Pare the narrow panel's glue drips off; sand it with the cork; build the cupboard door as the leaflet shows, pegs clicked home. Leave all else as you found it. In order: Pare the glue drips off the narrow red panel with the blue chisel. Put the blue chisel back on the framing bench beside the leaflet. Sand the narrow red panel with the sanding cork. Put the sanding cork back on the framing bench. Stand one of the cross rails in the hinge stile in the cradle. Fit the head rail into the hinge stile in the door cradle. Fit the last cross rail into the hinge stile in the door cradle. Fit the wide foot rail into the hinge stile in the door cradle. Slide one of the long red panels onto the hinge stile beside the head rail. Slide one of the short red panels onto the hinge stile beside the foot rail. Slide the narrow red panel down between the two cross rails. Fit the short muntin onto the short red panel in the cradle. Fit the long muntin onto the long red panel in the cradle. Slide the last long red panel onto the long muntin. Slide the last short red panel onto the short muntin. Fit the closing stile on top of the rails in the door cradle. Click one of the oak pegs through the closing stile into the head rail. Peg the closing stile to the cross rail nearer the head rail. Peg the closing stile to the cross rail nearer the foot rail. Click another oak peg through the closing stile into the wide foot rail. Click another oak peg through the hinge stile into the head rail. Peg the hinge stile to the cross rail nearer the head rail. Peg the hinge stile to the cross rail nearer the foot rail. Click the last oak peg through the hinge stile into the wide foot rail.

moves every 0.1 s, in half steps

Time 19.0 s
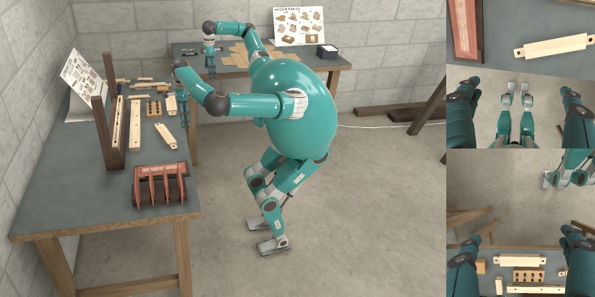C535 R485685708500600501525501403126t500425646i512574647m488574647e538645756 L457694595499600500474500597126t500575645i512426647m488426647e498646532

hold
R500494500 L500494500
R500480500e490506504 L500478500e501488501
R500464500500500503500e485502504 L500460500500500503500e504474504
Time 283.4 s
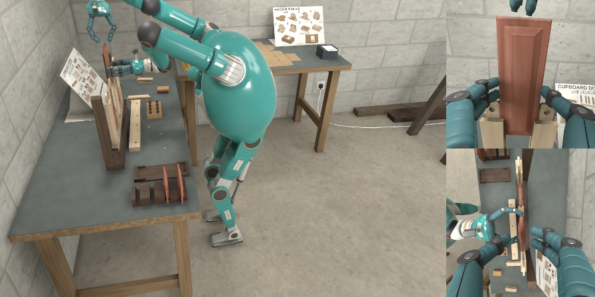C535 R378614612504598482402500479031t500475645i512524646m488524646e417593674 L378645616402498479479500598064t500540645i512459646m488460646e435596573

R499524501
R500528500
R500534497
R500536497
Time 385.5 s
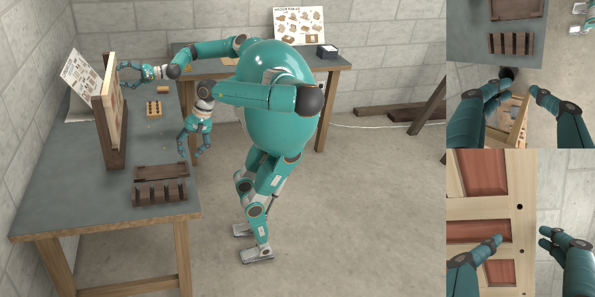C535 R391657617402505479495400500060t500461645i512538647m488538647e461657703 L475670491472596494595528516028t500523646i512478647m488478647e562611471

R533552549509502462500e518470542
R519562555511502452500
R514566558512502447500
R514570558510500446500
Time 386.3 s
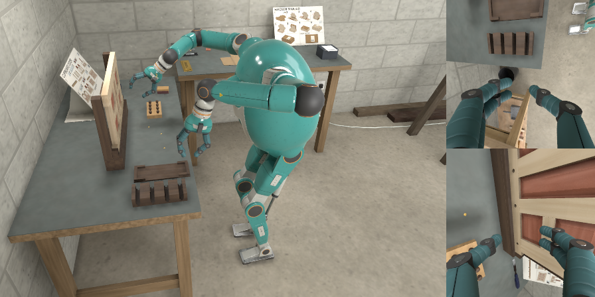C535 R400687641433573486429431485061t500460645i512539647m488539647e470643718 L475670491472596494595528516028t500523646i512478647m488478647e562611471

R514570558510502446500
R512570556509500445500
R512570556509500445500
R512568554512500447500
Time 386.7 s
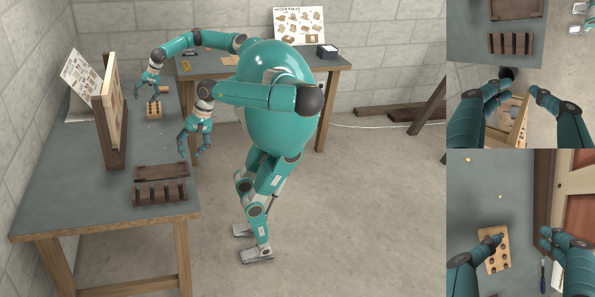C535 R403703654467594492408467481061t500460645i512539647m488539647e469643717 L475670491472596494595528516028t500523646i512478647m488478647e562611471

R512560548511500455500
R511550538506500462500
R508538530507500470500
R503524520507500482500
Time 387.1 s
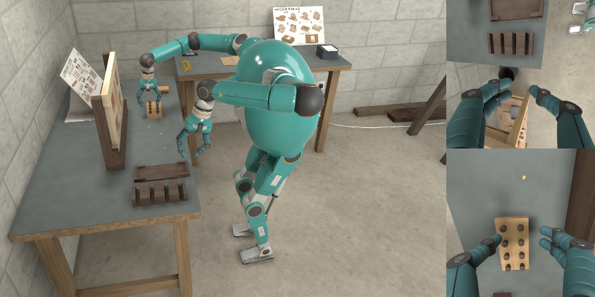C535 R406715663497600498402496479061t500460645i512539647m488539647e465647712 L475670491472596494595528516028t500523646i512478647m488478647e562611471

R502510510503502491500
hold
hold
hold
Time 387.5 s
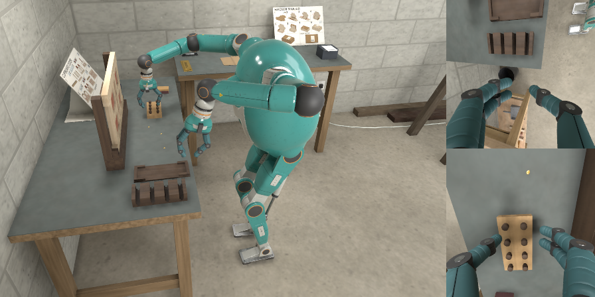C535 R406716664501600499402500480061t500460645i512539647m488539647e464648711 L475670491472596494595528516028t500523646i512478647m488478647e562611471

R499514496499500501500t500508500i500492500m500492500
R497526492496500501500t500512500i500488500m500488500
R497532494t500512500i500488500m500488500
R499534499t500512500i500488500m500488500
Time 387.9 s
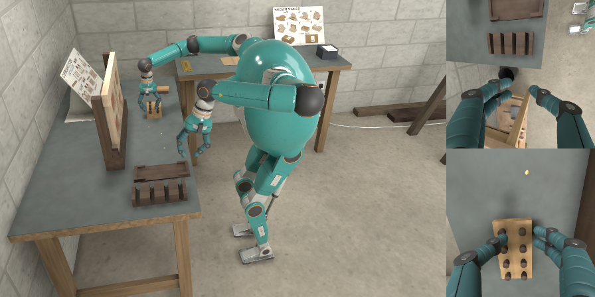C535 R406722663500600498402500480039t500472645i512528647m488527647e464650710 L475670491472596494595528516028t500523646i512478647m488478647e562611471

R501534499t500502500i500499500m500499500
R501528499t500508498i500494499m500494499
R501516501t500517494i500486496m500486496
Rt500524489i500478492m500478492e497496500
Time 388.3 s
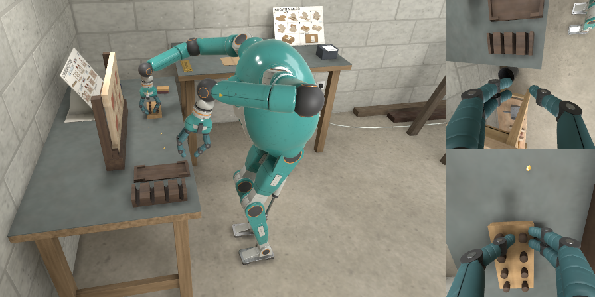C535 R406727663500600498402500480020t500483643i512521646m488520646e464653709 L475670491472596494595528516028t500523646i512478647m488478647e562611471

Rt500522490i500480493m500480493
Rt500511496i500489497m500488497
Rt500504500i500495500m500494499
R500500500t500498502i500499501m500499500
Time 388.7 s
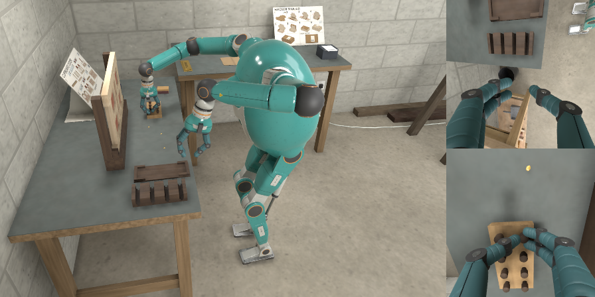C535 R406727663500600498402499480004t500491641i512512644m488512644e464652709 L475670491472596494595528516028t500523646i512478647m488478647e562611471

Rt500496502i500502501m500501500 L501500501
Rt500498501 L502500507
Rt500502500i500499500m500498500 L502500507
Ri500497500
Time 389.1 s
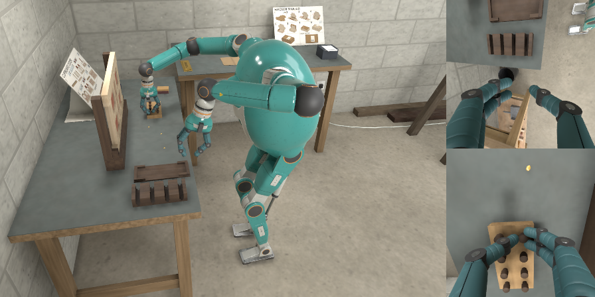C535 R406727663500600498402499480007t500489643i512513645m488513644e464652709 L475670492472596494595528516028t500523646i512478647m488478647e562611471

hold
Rm500497500
Rt500503499i500497499
Rm500497499
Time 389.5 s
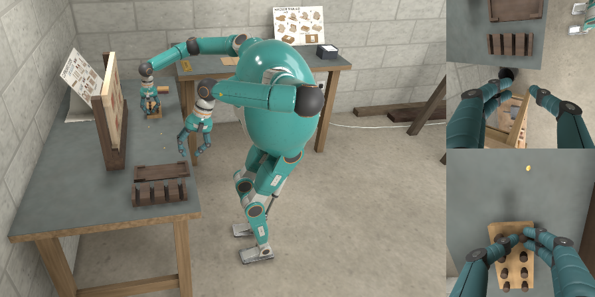C535 R406727663500600498402499480006t500489643i512512645m488512645e464652709 L475670492472596494595528516028t500523646i512478647m488478647e562611471

Ri500497499m500497499
hold
R500492500501500499500
R500476500504498499500
R500456494503500503500
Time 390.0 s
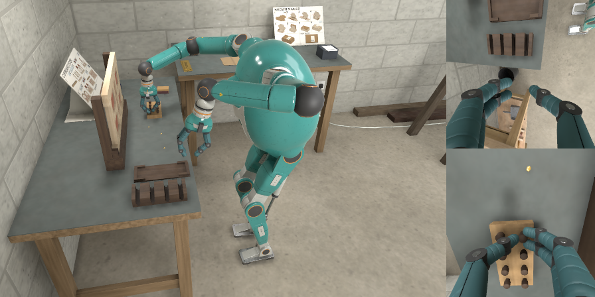C535 R406724663500600499402500479006t500489643i512512645m488512645e464651709 L475670492472596494595528516028t500523646i512478647m488478647e562611471

R500438489500504506500
R499432469497510514500m500497499
R499440441493520527500
R499448424489526534500
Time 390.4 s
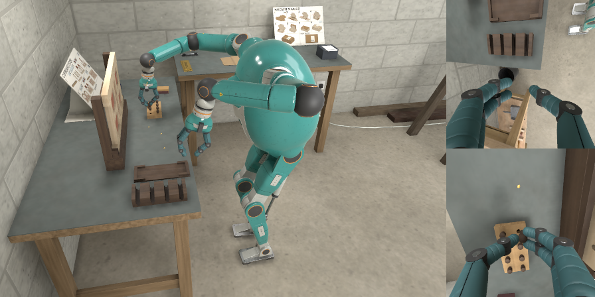C535 R406711655488599498401488488006t500489643i512512645m488511645e464646711 L475670492472596494595528516028t500523646i512478647m488478647e562611471

R499448418485528538500
R500446414484528540500
R500446414482526538500e487496482
R499446415479526539500e484500473
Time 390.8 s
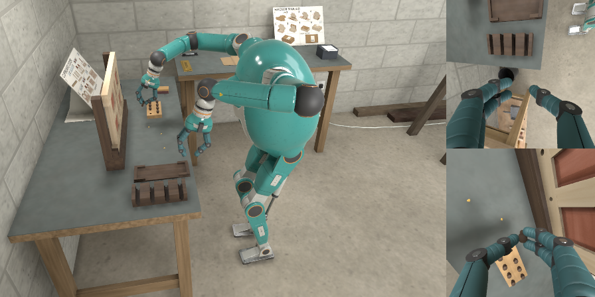C535 R405698637460591491409461511005t500489643i512512645m488511645e463645709 L475670492472596494595528516028t500523646i512478647m488478647e562611471

R499446412477526539500
R500448414475524537500
R499448415474522536500
R500446414471520536500
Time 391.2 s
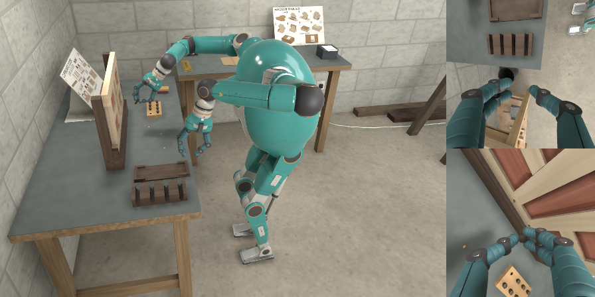C535 R405686618434574486427442537005t500489643i512512645m488511645e458649699 L475670492472596494595528516028t500523646i512478647m488478647e562611471

R500448414469520537500e478524437
R499448415469518537500e479522430
R499446415468516536500e483526425
R499448415467514534500e486526422
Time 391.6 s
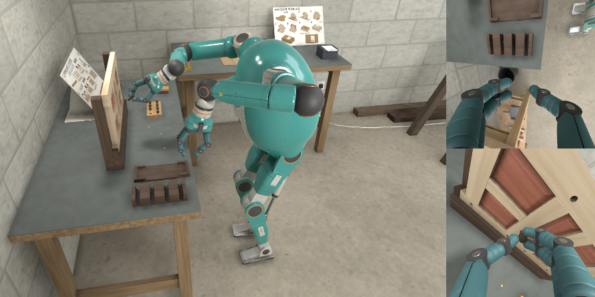C535 R404673599415550482450438560005t500489643i512512645m488511645e453654684 L475670492472596494595528516028t500523646i512478647m488478647e562611471

R500448414465512536500e490524421
R500448414465508536500e494524419
R499448415465506536500e500520422
R499454424468504533500e504516426
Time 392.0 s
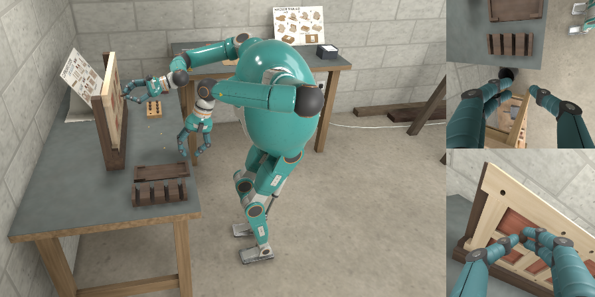C535 R403661580405522480471446579005t500489643i512512645m488511645e452659666 L475670492472596494595528516028t500523646i512478647m488478647e562612471

R499458432472502529500e506510436
R499470449478502520500e506508450
R499478466483500514500e504504467
R500488480490500510500
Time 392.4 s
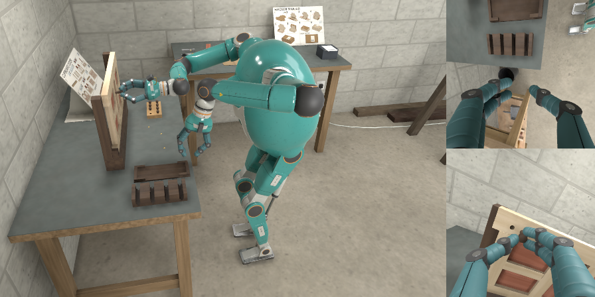C535 R403654568402502480481457588005t500489643i512512645m488511645e453660655 L475670492472596494595528516028t500523646i512478647m488478647e562611471

R500496492
hold
hold
hold
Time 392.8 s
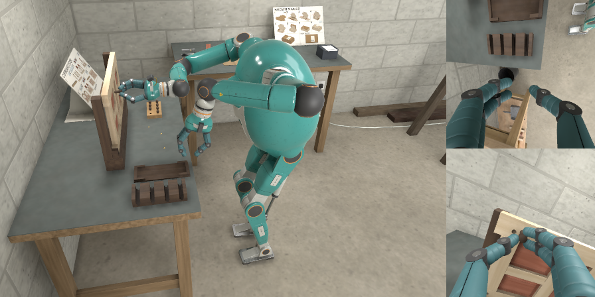C535 R403653567402500480481458589005t500489643i512512645m488511645e453661653 L475670492472596494595528516028t500523646i512478647m488478647e562612471

R496506493
R494510483500502500500m500496499
R493512479
R491512480501502499500
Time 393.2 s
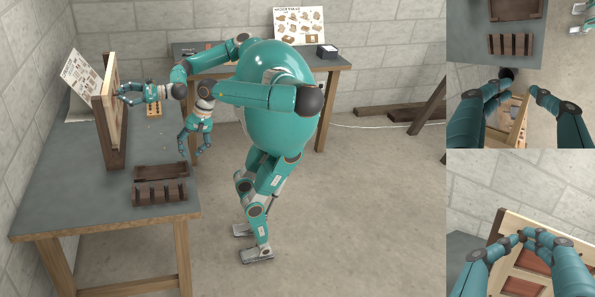C535 R402655564402501481482458589005t500489643i512512645m488511645e454661650 L475670492472596494595528516028t500523646i512478647m488478647e562612471

R491510489t500504499
R490506496
R489504500
R489504500
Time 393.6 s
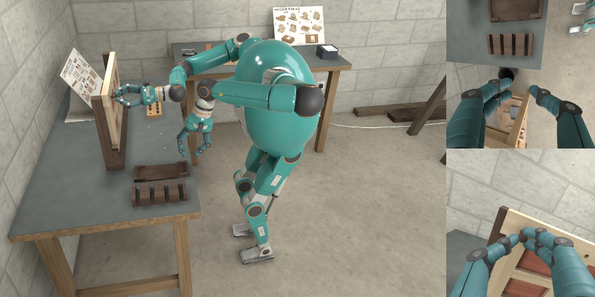C535 R399657563402501481483458589005t500489643i512512645m488511645e454662648 L475670492472596494595528516028t500523646i512478647m488478647e562612471

R490504502i500497499
R494502500
R494500500
R491498497
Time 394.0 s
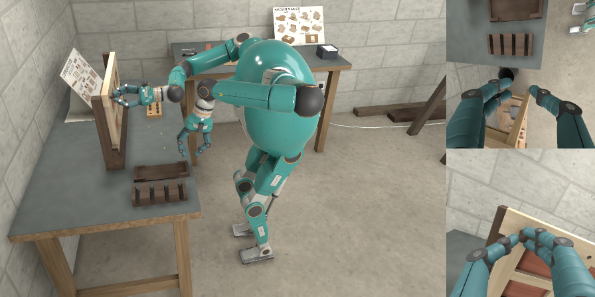C535 R398657563402501481482458589005t500489643i512512645m488511645e454662649 L475670492472596494595528516028t500523646i512478647m488478647e562612471

hold
hold
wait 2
R497500500t500502499i500498499m500498499
R494500500t500500501i500499500m500499500
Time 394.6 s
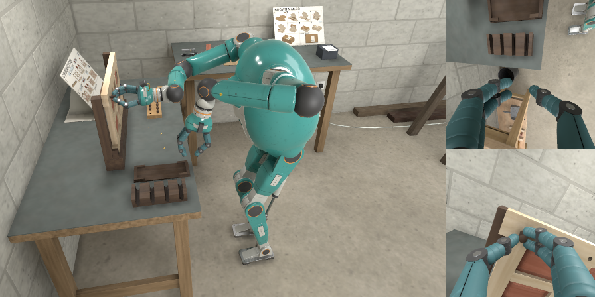C535 R397657562402501481482458589005t500489643i512512645m488511645e454662648 L475670492472596494595528516028t500523646i512478647m488478647e562612471

Rt500498500i500502500m500502500
Rt500497500i500503500m500503500
R504500501i500504500m500504500e499494499
R514500503t500498500e500496500
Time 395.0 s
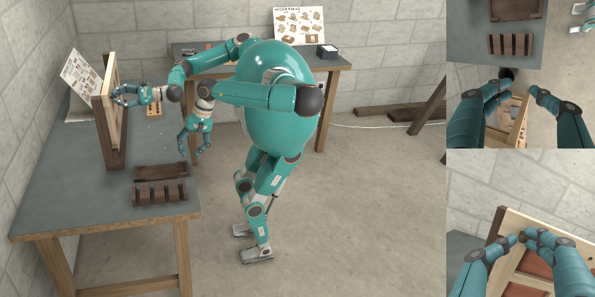C535 R398657562402501481483458589011t500486644i512515645m488514645e454661648 L475670492472596494595528516028t500523646i512478647m488478647e562611471

R524500504t500497501m500503501e501502501
R526502508t500496501i500502501m500503501e500506503
R517496514t500496501i500502501e499502510
R505492521t500497501i500502501e496498516
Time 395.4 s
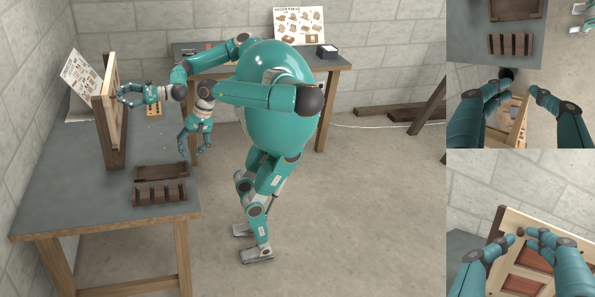C535 R402656565402501481483458589018t500482645i512517646m488517646e454662650 L475670492472596494595528516028t500523646i512478647m488478647e562611471

R498488523e495494520
R493492521499502499500m500501501
R489492511
R486498500500500500500t500499500m500501500
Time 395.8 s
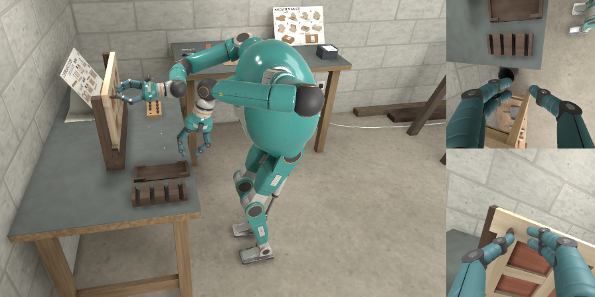C535 R400654568402501482483459589020t500481645i512518646m488518647e453661654 L475670492472596494595528516028t500523646i512478647m488478647e562611471

R484500496
R482500496
R477500498
R479500496t500499501
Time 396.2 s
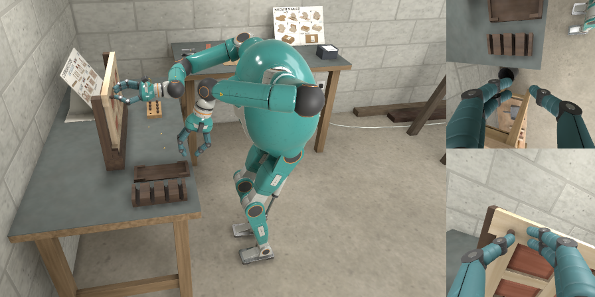C535 R398655567402502481482458589019t500482644i512518646m488518646e453661653 L475670492472596494595528516028t500523646i512478647m488478647e562611471

R477498498t500498502
R475498498t500496502
Rt500495502
Rt500494503
hold
Rt500493504
R486498500t500492504
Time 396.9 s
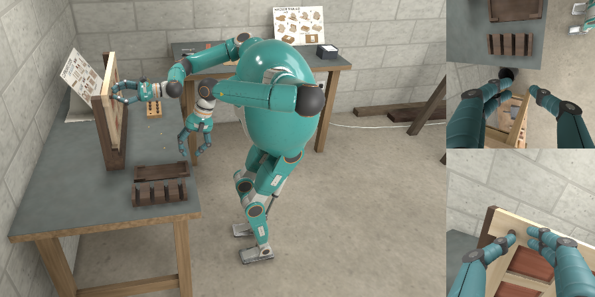C535 R396655567402502481481458589018t500484644i512518646m488519646e453661653 L475670492472596494594529516028t500523646i512478647m488478647e562611471

R501498504e497494500
R519500510500502500500t500491503e497498506
R537512525504502493500e500506520
R546522547508502486500t500502499e501510537
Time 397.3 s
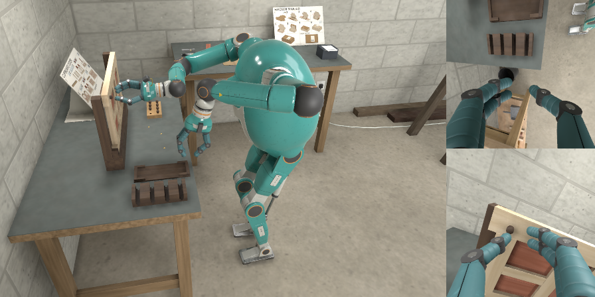C535 R400656570402504481481457589026t500475648i512518646m488519646e453661656 L475671491472596494595528516028t500523646i512478647m488478647e562611471

R535536567512502476500t500505498e499510555
R517552583518500464500e501508571
R509556589519500460500e503504581
R510556590518498459500e506500581
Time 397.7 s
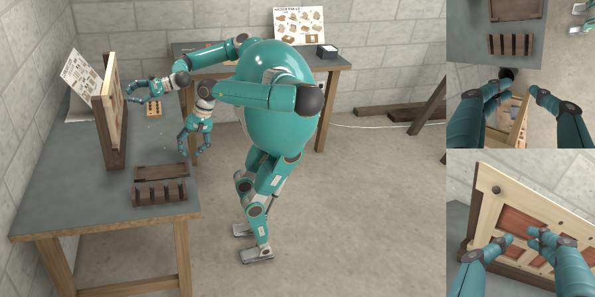C535 R406666587406529483471453583021t500480646i512518646m488519646e453662670 L475670492472596494595528516028t500523646i512478647m488478647e562611471

R510558590516498457500e510498582
R509554589515496459500e515494579
R509554589516496460500e518490579
R510556590518496459500
